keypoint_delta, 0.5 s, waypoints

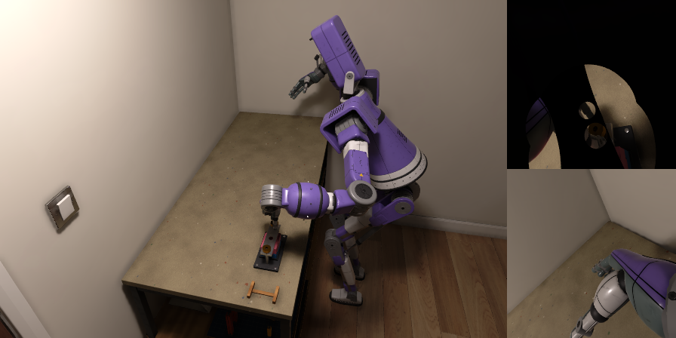R 198 708 1761, -55 51 -67, -52 42 75, 96, tips 15 -12 123, 21 106 124, 4 106 125, -13 107 122. L 29 886 972, 0 100 0, 10 0 -100, 24, tips 18 -18 125, 15 -68 126, 7 -45 64, -10 -42 56. Base. Camera 975, -3 56 83, 100 5 0

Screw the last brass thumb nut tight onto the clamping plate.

R500500500 L487500534508501499489501504t496497499i500492500m500501510r500502509 B500500500
